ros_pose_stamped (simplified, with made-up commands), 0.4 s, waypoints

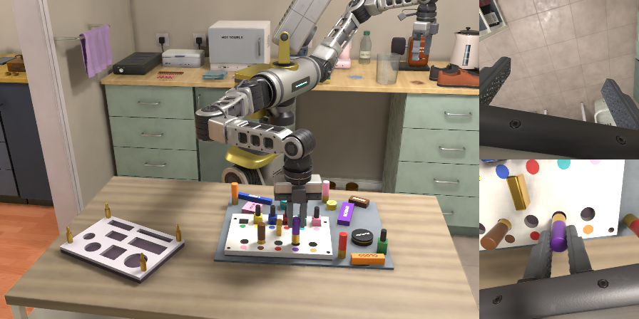R 427 -531 90, 0 0 -100, 80 60 0, 18. L 381 398 326, 0 0 -100, 0 100 0, 110. Base. Camera 964 -1427 738, -57 71 -42, 79 61 -2
right_pose: {position: {x: 0.4268, y: -0.5306, z: 0.0901}, orientation: {x: -0.446, y: -0.895, z: 0.002, w: 0.000}}
right_gripper: {position: 0.0184}
left_pose: {position: {x: 0.3809, y: 0.3979, z: 0.3261}, orientation: {x: -0.001, y: 1.000, z: 0.000, w: 0.001}}
left_gripper: {position: 0.1100}
base: {forward: 0.0000, left: 0.0000, turn_left: 0.000}

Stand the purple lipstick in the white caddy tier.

right_pose: {position: {x: 0.4268, y: -0.5306, z: 0.0841}, orientation: {x: -0.442, y: -0.897, z: 0.001, w: 0.000}}
right_gripper: {position: 0.0143}
left_pose: {position: {x: 0.3807, y: 0.3977, z: 0.3259}, orientation: {x: -0.001, y: 1.000, z: 0.000, w: 0.001}}
base: {forward: -0.0004, left: 0.0000, turn_left: 0.000}
